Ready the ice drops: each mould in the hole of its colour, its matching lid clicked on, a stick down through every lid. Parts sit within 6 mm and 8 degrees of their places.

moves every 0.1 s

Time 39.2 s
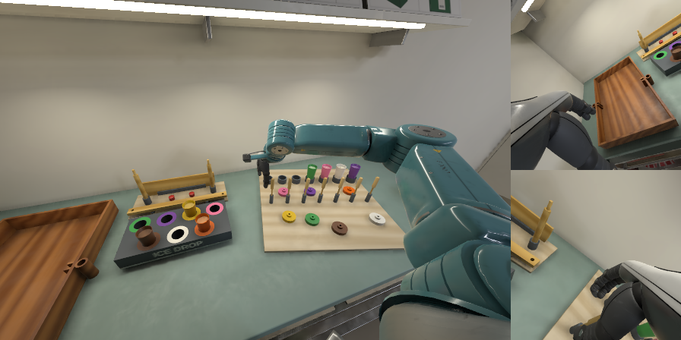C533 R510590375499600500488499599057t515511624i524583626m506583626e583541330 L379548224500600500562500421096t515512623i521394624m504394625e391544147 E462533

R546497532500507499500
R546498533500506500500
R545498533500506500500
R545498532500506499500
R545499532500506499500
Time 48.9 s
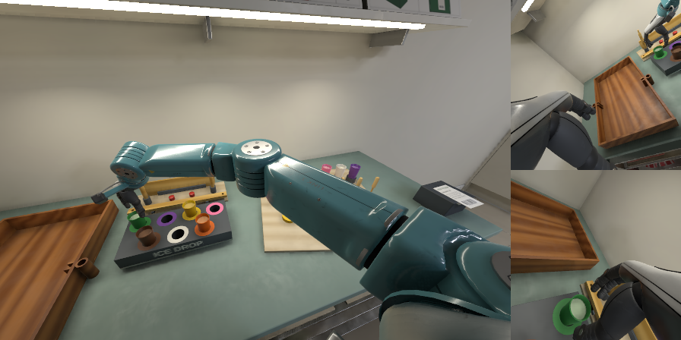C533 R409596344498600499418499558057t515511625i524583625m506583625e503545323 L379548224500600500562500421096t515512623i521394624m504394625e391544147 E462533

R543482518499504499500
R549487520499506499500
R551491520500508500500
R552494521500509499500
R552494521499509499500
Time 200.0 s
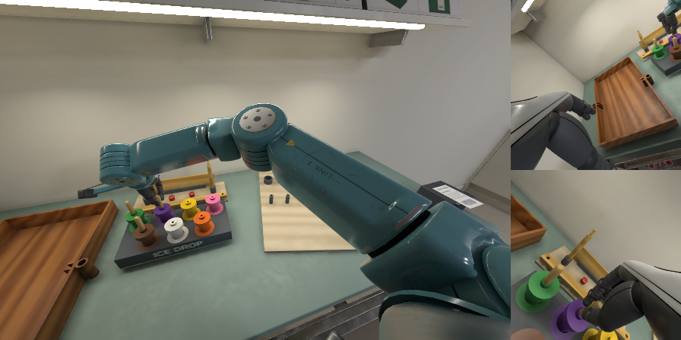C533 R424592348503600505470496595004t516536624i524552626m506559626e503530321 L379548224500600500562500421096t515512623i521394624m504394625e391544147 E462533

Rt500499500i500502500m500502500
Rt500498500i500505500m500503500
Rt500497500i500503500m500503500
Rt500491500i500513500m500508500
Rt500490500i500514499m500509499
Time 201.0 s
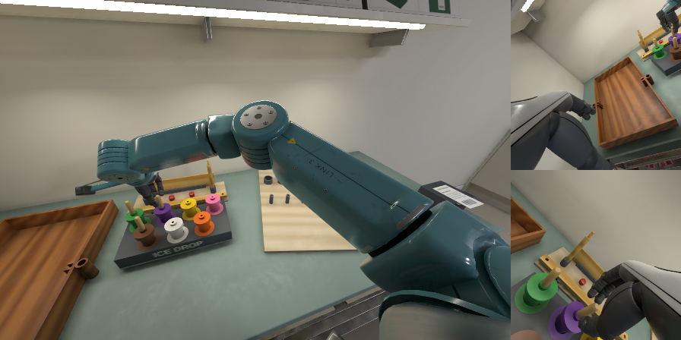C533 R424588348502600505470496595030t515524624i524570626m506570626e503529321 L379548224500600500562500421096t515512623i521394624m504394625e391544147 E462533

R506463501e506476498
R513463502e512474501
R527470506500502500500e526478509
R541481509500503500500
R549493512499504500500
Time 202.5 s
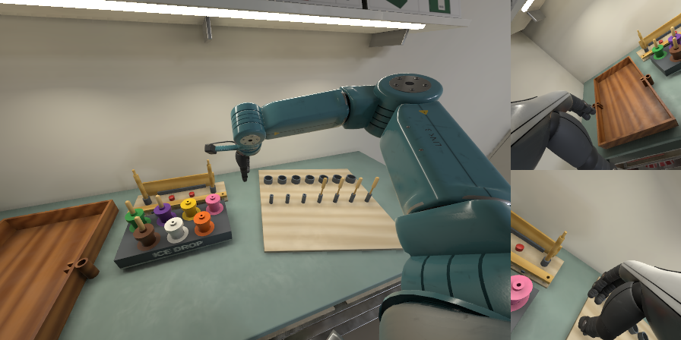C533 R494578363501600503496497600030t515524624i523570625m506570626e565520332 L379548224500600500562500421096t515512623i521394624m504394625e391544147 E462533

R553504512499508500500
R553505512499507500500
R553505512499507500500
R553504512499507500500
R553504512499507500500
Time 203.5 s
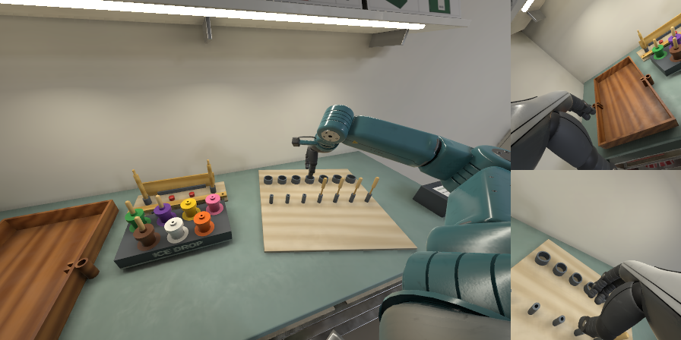C533 R551582376500600500519500598030t515524624i523570625m506570626e606546313 L379548224500600500562500421096t515512623i521394624m504394625e391544147 E462533

R550509511500504500500
R538514508
R525517505
R512511503
R504504501
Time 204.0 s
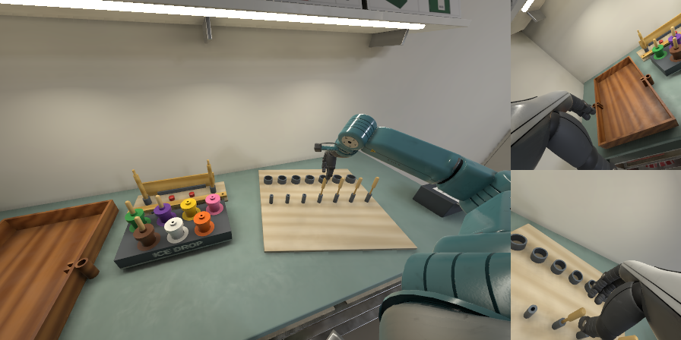C533 R565588379500600500522500598030t515524624i523570625m506570626e612554304 L379548224500600500562500421096t515512623i521394624m504394625e391544147 E462533

hold
hold
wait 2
R499507501t500504501i500495500m500494500
R499514501
R500517500t500505500i500495500m500494499
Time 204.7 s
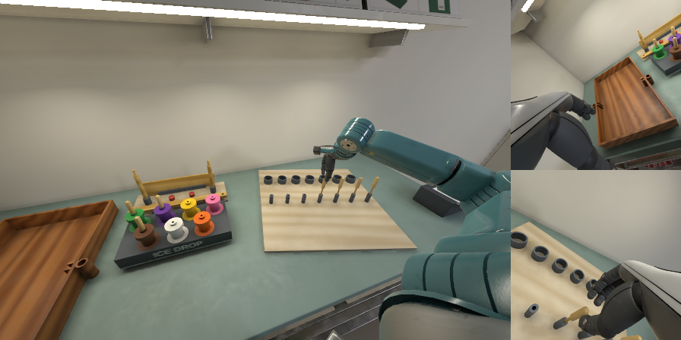C533 R565591380500600500522500598024t516527625i523566626m506565626e612554304 L379548224500600500562500421096t515512623i521394624m504394625e391544147 E462533

R501516500t500506500i500495500m500494500e501505497
R500514500t499505500i500495500m500495500e500504499
R500511500t499505500i500494500m500495500e500503499
R500506500t500506500i500494500m500494500
Rt500506500i500494500m500495500
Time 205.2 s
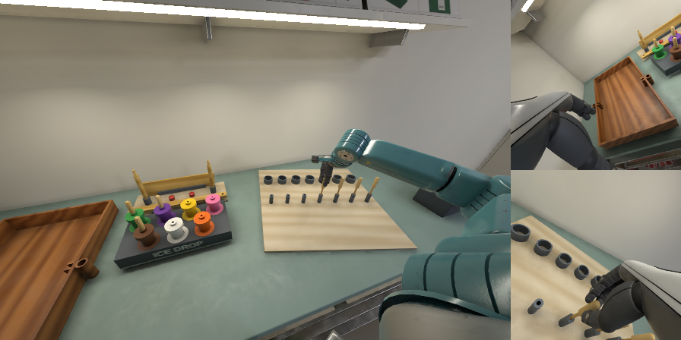C533 R565598380500600500522500598008t515534625i524558626m506557626e612556303 L379548224500600500562500421096t515512623i521394624m504394625e391544147 E462533

Rt500504500i500494500m500494500
R500501500t500504499i500498499m500498499
R500501500499500500500t501508497i499497498m500498498
Rt501513495i499496497m500496497
hold
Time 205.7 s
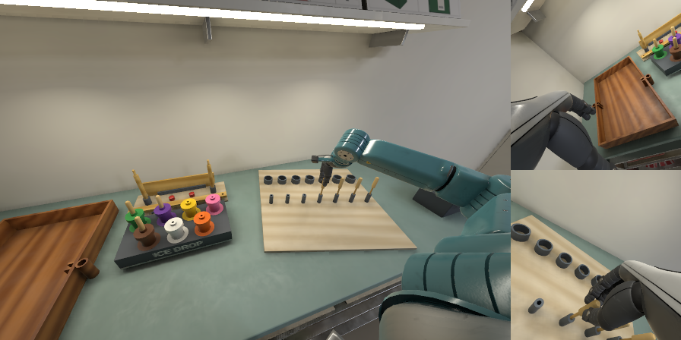C533 R565598380500600500522500598005t515536625i524557626m506555626e612555304 L379548224500600500562500421096t515512623i521394624m504394625e391544147 E462533

Rt501510496i499494498
hold
hold
hold
hold
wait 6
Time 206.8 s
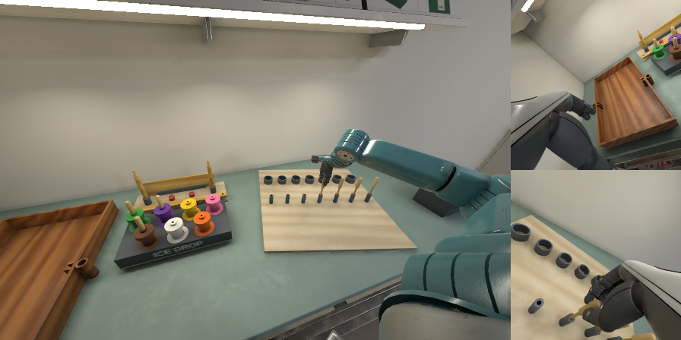C533 R565598380500600500522500598004t515537624i524556625m506555625e612555304 L379548224500600500562500421096t515512623i521394624m504394625e391544147 E462533

R500489500
R500477500
R499471499
R497471498
R485470495
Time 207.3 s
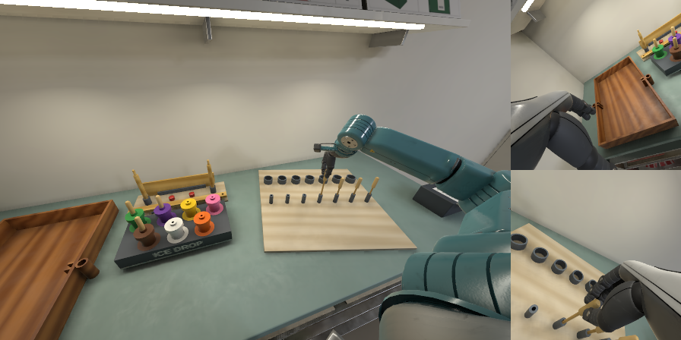C533 R565588379500600500522500598004t515537624i524556625m506555625e611554305 L379548224500600500562500421096t515512623i521394624m504394625e391544147 E462533

R472470491500499500500
R459474486
R452479482500499500500
R449484481
R448487481500498500500
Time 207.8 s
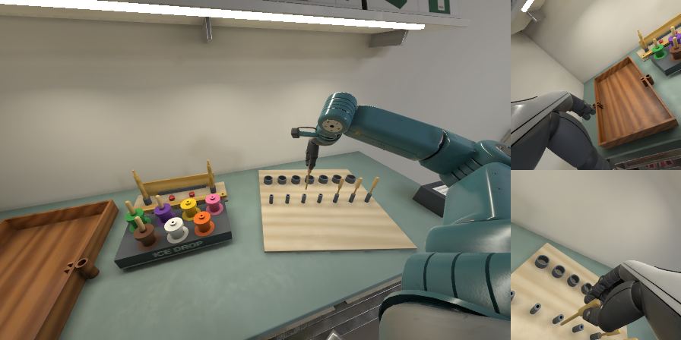C533 R544574372500600500520500598004t515537624i524556625m506555625e603543316 L379548224500600500562500421096t515512623i521394624m504394625e391544147 E462533

R447490481e469468523
R446491480499498500500e466465522
R447491480499498500500
R447493480499498500500
R447494481500498501500
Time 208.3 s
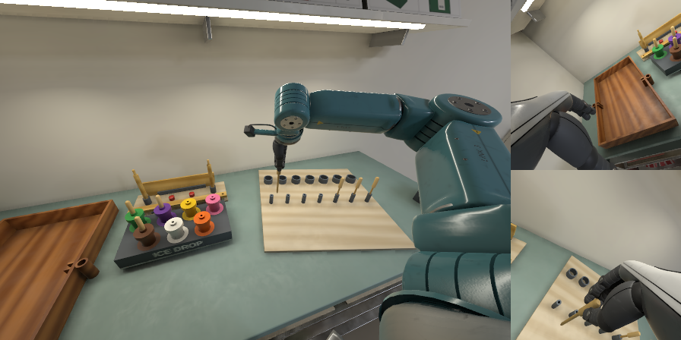C533 R516569361501600500517500599004t515537624i524556625m506555625e584526327 L379548224500600500562500421096t515512623i521394624m504394625e391544147 E462533

R447494481500497501500
R446494481e450476509
R446495481500498500500e448479506
R446495480500498500500e448483503
R447496480500498501500e449486499
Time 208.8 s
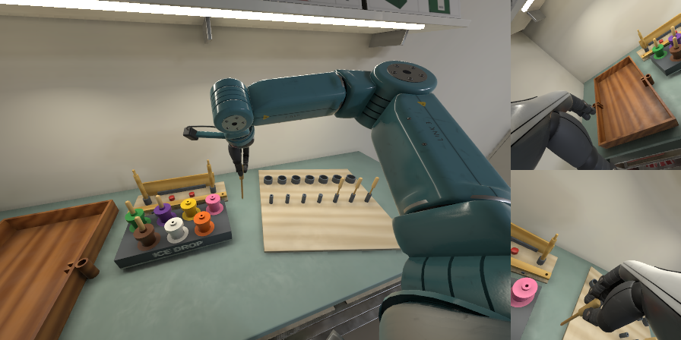C533 R490567352501600500514500599004t515537624i524556625m506555625e556514332 L379548224500600500562500421096t515512623i521394624m504394625e391544147 E462533

R447495480500498501500
R447497480500498500500
R446497481500498500500
R446498481500498501500
R447499481500498501500
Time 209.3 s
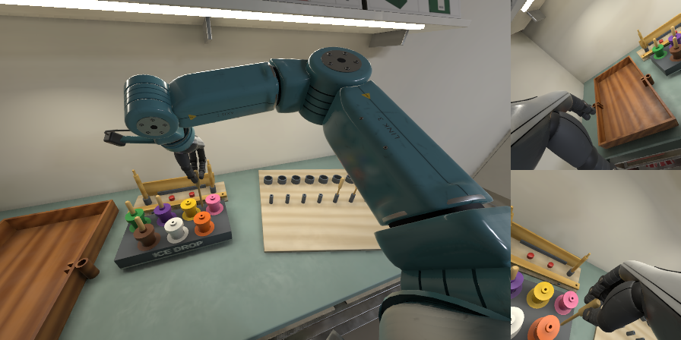C533 R458565340501600500510500599004t515537624i524556625m506555625e528511327 L379548224500600500562500421096t515512623i521394624m504394625e391544147 E462533

R450501481
R460504485
R473507490
R486505495
hold
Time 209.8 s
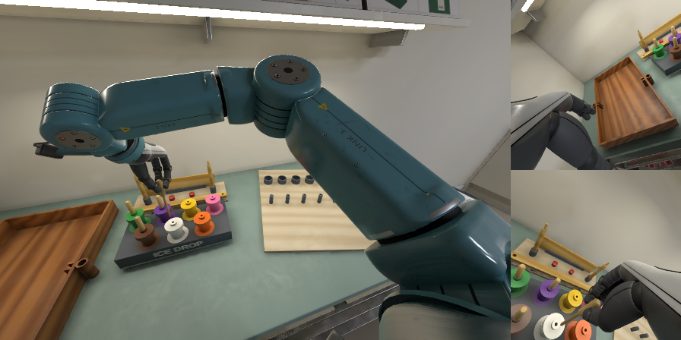C533 R440567333501600500509500600004t515537624i524556625m506555625e510514320 L379548224500600500562500421096t515512623i521394624m504394625e391544147 E462533

hold
hold
R500506499504500500500
R500513497508500500500
R500516498
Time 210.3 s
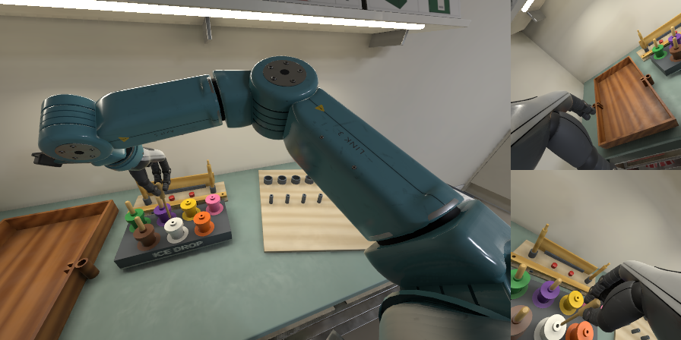C533 R440569333500600504509496600004t515537624i524556625m506555625e509514319 L379548224500600500562500421096t515512623i521394624m504394625e391544147 E462533

R500514499
R500514500
R501514500
R500509500
hold
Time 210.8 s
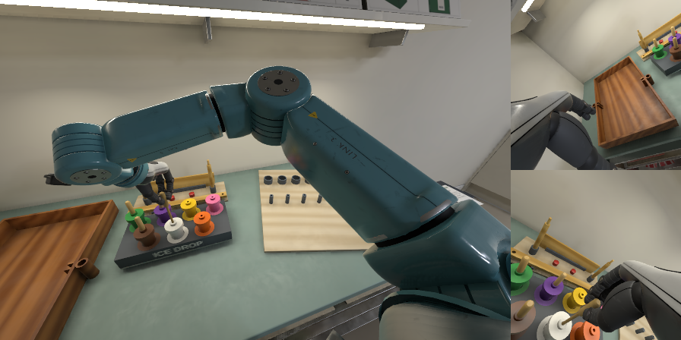C533 R440576333500600507509493599004t515537624i524556625m506555625e508517320 L379548224500600500562500421096t515512623i521394624m504394625e391544147 E462533

hold
hold
R500509500
R500519500
R500526500
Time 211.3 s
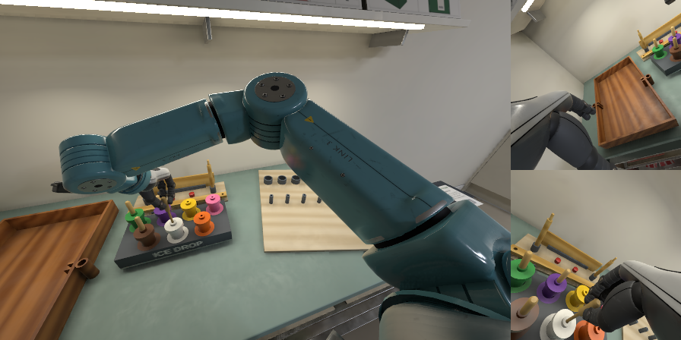C533 R440581333500600507509493599004t515537624i524556625m506555625e507519320 L379548224500600500562500421096t515512623i521394624m504394625e391544147 E462533

R500527500
R501525500
R501520500
R500514500
R499508500
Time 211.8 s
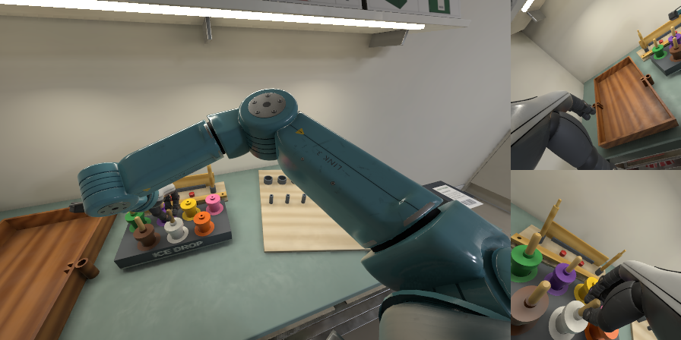C533 R440592333500600507509493599004t515537624i524556625m506555625e506525322 L379548224500600500562500421096t515512623i521394624m504394625e391544147 E462533

R500504500
hold
hold
hold
R500499500t501505498i499497499m500498499
Rt500499500i500499500m500499500
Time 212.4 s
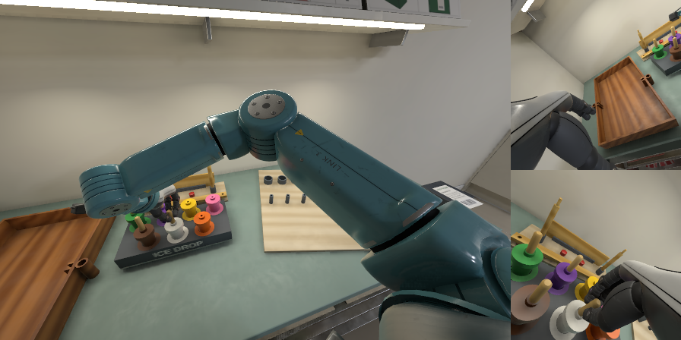C533 R440592333500600507509493599004t515537624i524557625m506555625e506525322 L379548224500600500562500421096t515512623i521394624m504394625e391544147 E462533

R500499500i500501500m500501500
Rt500499500i500502500m500502500
Rt500499500i500503500m500503500
Rt500498500i500503500m500503500
Rt500492500i500509500m500510500
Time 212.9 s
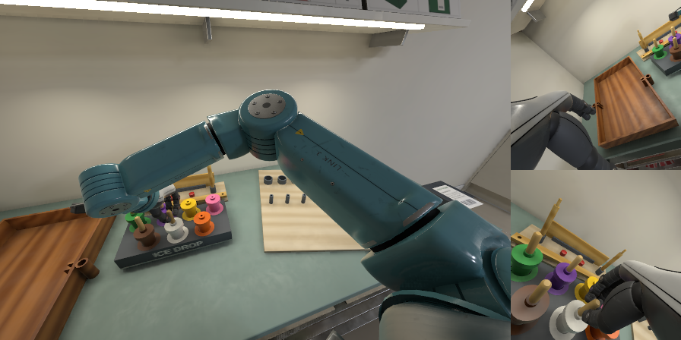C533 R440592333500600507509493599010t515534624i525560626m506558625e506525322 L379548224500600500562500421096t515512623i521394624m504394625e391544147 E462533

Rt500490500i499510500m500512500
hold
hold
Rm500501500
R500492500
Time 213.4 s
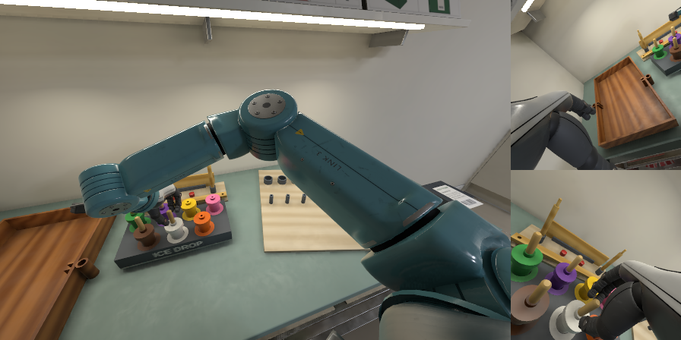C533 R440592333500600507509493599030t515524624i524570626m507570625e506525322 L379548224500600500562500421096t515512623i521394624m504394625e391544147 E462533

R500478500e502484496
R503467501e508479497
R509461502
R521465507500501500500
R536476512500502500500
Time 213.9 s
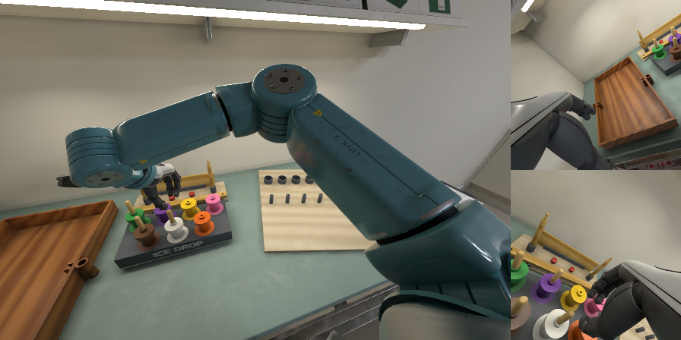C533 R443578333500600507509493599031t515524624i524570626m507570625e512516322 L379548224500600500562500421096t515512623i521394624m504394625e391544147 E462533

R547489516500504500500
R552498518499505499500
R553503518499505499500
R553504518499506500500
R553504518499507500500
